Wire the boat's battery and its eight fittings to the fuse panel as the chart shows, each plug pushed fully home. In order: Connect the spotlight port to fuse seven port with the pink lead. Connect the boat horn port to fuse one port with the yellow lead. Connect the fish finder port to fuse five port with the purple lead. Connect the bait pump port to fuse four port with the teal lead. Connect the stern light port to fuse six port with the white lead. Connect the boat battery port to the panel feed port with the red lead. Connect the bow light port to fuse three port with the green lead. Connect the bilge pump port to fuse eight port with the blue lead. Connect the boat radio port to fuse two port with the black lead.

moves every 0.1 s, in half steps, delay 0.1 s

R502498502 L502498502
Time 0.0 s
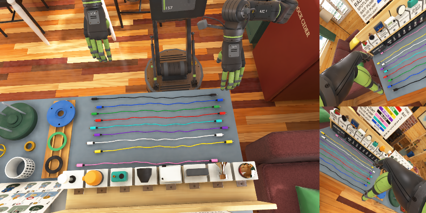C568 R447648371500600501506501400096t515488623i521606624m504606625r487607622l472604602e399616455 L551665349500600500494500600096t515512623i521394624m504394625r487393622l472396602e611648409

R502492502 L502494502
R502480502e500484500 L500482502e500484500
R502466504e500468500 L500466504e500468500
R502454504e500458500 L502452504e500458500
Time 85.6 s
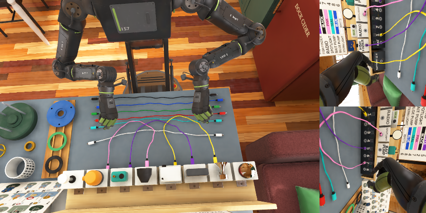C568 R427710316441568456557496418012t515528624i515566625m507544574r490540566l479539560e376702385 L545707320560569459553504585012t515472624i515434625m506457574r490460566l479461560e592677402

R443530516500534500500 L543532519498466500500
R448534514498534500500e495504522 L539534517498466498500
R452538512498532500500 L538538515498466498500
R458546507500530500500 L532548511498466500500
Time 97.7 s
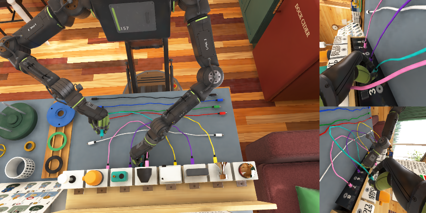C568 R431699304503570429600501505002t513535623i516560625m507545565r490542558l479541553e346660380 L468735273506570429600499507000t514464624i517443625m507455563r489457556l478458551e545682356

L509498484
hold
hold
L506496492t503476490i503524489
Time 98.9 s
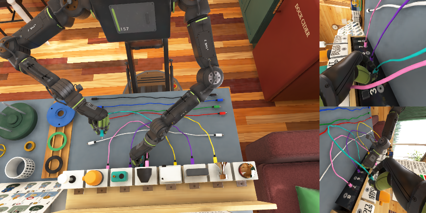C568 R431700304503570429600501505002t513535623i516560625m507545565r490542558l479541553e346660380 L468735272507569428600498508005t514467624i519440625m507455563r489457556l478458551e544683356

Li497495500m500502507r500501504l500501503
Lt500503500m500501508r500502507l500501504
Lm500500506
L502496506m500500504r500500503l501502504
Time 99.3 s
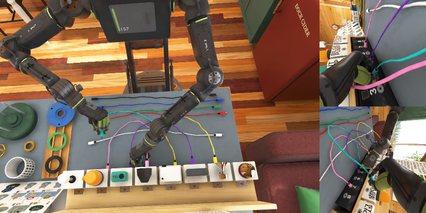C568 R431700304503570429600501505002t513535623i516560625m507545565r490542558l479541553e346660381 L468735272506569428600498507012t515472624i516434625m507457570r490459562l478459555e544683356

L502494510r500500502
L501486516m500500502r500500502l501501503
R504498502 L503478524
R508498502 L509466536r500500501
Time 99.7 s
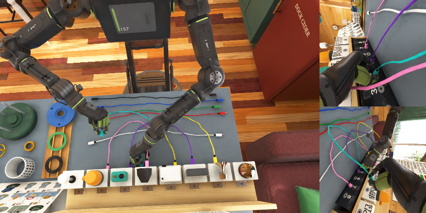C568 R431700304503570429600501505002t513535623i516560625m507545565r490542558l479541553e346660381 L468733275506569428600498507012t515472624i516434625m507457574r490460565l478461559e546683357

R512498502 L512456548
R514496500 L516444559
R516496501 L520434567
R522498499 L528430569
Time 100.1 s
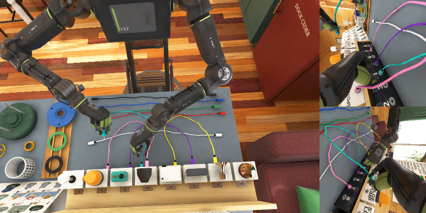C568 R433700304503570429600501505002t513535623i516560625m507545565r490542558l479541553e347661379 L471722286506569428600498507012t515472624i516434625m507457574r490460566l479461559e554684361

R532498497 L534432567
R546498493e525516465 L546438562
R556500490 L554448554
R559504478 L557460542
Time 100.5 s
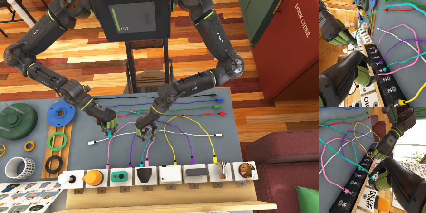C568 R441700302503570429600501505002t513535623i516560625m507545565r490542558l479541553e351664374 L479709300506569428600498507012t515472624i516434625m507457574r490460566l479461559e566681366

R553512466 L551470530
R540520451 L535482517
R524526441 L520488509
R510526438i501494498 L508494504
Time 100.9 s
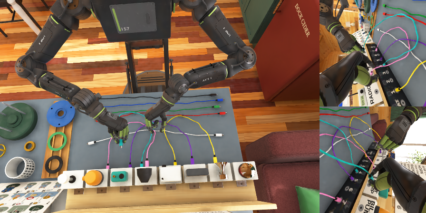C568 R451704293503570429600501505002t513535623i516560625m507545565r490542558l479541553e361670364 L488703305506569428600499507012t515472624i516434625m507457574r490460566l479461559e577676372

R504524442t500506499i501492498
R501518454t500507498i501491497m500500499r500500499l500501499
R501510466t500506498i501493498m500500498r500501498
R501504480t501505499i501495499
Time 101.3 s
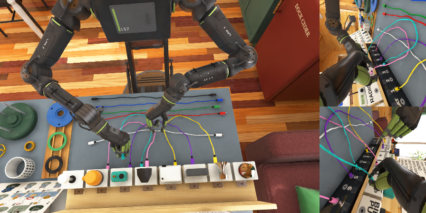C568 R452709281503570429600501505002t512535624i516559625m507545565r490542558l478541552e368671359 L489703306506569428600498507012t515472624i516434625m507457574r490460566l479461559e578675372

R500502490t502504499i501497499m499500500r499500500
Rm500500501r500499501l500499501
Rt501504499m500500502
Rt500505499i500496499r500500501
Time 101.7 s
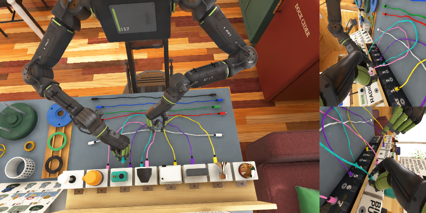C568 R452710279503570429600501505002t513535624i516559625m507545564r490542557l478541552e369671357 L489703306506569428600498507012t515472624i516434625m507457574r490460566l479461559e578675372

hold
hold
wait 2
R498498502t502504499i501494498
hold
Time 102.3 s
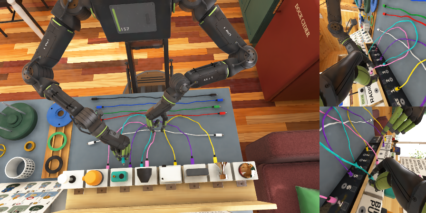C568 R452710279503570429600501505002t512535624i516560625m507545565r490542558l478541553e369671357 L489703306506569428600498507012t515472624i516434625m507457574r490460566l479461559e578675372

hold
hold
hold
hold
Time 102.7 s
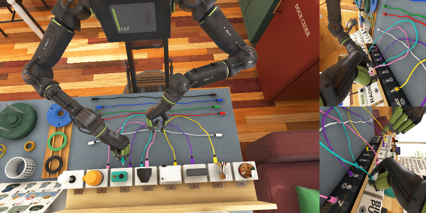C568 R452710279503570429600501505002t513535624i516559625m507545565r490542558l478541553e369671357 L489703306506569428600498507012t515472624i516434625m507457574r490460566l479461559e578675372

R504496496508510500500t501509498i501492498
R508496490514516500500t501512496i501489496m500500499r500500499
R510496488510512500500i502489496m500500498l501501499
R506500490t502512496i502488496r500501498
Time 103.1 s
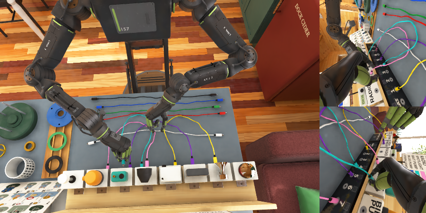C568 R453710277498574433600501498001t512536624i516559625m507545565r490542558l478541553e372671356 L489703306506569428600498507012t515472624i516434625m507457574r490460566l479461559e578675372

R506500492l500501499
R504500492l500500499
R502498494
R500496496
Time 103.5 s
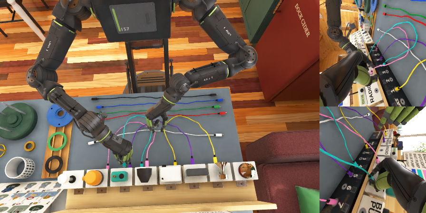C568 R454711275497575434600501497001t513536624i516559625m507545563r490543556l478542551e374671354 L489703306506569428600498507012t515472624i516434625m507457574r490460566l479461559e578675372

R498496498t502514496i502487496m500501499
Rt502516494i502485494
Rt502519493i503482493
Rt503522491i504479491
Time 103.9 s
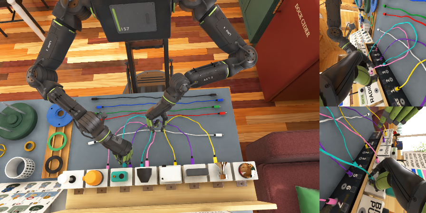C568 R454710275497575434600501497001t513536624i516558625m507545563r490543556l478542551e374671354 L489703306506569428600498507012t515472624i516434625m507457574r490460566l479461559e578675372

Rt503525489i504476489
R500498500t504526489i502475488
R502500500
R502500496t507525489 L500498502500500502500
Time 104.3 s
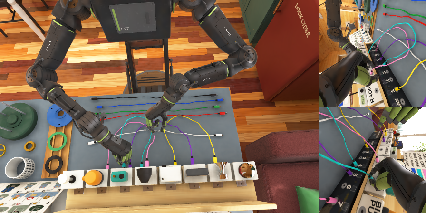C568 R453710275497575434600501496000t511537623i518558625m507545563r490543556l478542551e374671354 L489703306506569428600498507012t515472624i516434625m507457574r490460566l479461559e577675372

R500498492
R498496490
R498498490
R496498492
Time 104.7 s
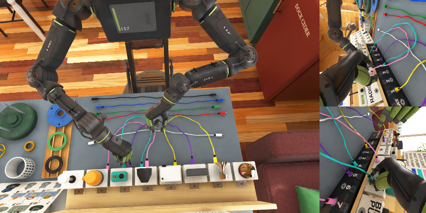C568 R454710274497575434600501497000t513537624i516557625m507545563r490543556l478542551e375671353 L489703306506569428600499507012t515472624i516434625m507457574r490460566l479461559e577675372

hold
hold
hold
R496498492
R496496492
